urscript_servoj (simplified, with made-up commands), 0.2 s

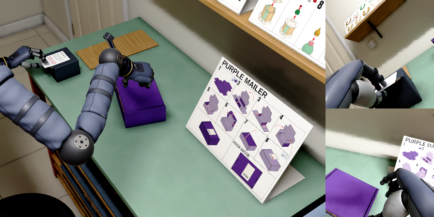R joints 40 41 -49 112 34 -69 70, 555 -125 216, 5 38 -92, 99 -13 0, 51, tips 15 2 125, 15 92 126, 7 44 74, -10 41 66, -21 39 59. L joints 16 65 -104 111 -76 -96 135, 315 327 82, 76 11 -64, -63 -9 -77, 6, tips 15 -36 124, 24 -57 125, 6 -56 125, -10 -40 66, -21 -39 60. Torso joints 832. Base. Camera 96 -1261 1182, 33 67 -67, 90 -44 -1
right: servoj([0.6989, 0.7221, -0.8585, 1.9594, 0.5938, -1.2084, 1.2166])
right: rq_move(119)
right: set_thumb([0.015, 0.002, 0.125])
right: set_index([0.015, 0.092, 0.126])
right: set_middle([0.007, 0.044, 0.074])
right: set_ring([-0.010, 0.041, 0.066])
right: set_little([-0.021, 0.039, 0.059])
left: servoj([0.2740, 1.1342, -1.8149, 1.9397, -1.3213, -1.6759, 2.3647])
left: rq_move(240)
left: set_thumb([0.015, -0.036, 0.124])
left: set_index([0.024, -0.057, 0.125])
left: set_middle([0.006, -0.056, 0.125])
left: set_ring([-0.010, -0.040, 0.066])
left: set_little([-0.021, -0.039, 0.060])
set_torso([0.832])
set_base([0.000, 0.000, 0.0000])

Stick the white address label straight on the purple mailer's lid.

right: servoj([0.6994, 0.7212, -0.8587, 1.9577, 0.5941, -1.2081, 1.2159])
right: set_little([-0.021, 0.039, 0.058])
left: servoj([0.2745, 1.1342, -1.8145, 1.9393, -1.3205, -1.6749, 2.3650])
left: rq_move(255)
left: set_thumb([0.015, -0.041, 0.125])
left: set_index([0.024, -0.052, 0.125])
left: set_middle([0.006, -0.053, 0.125])
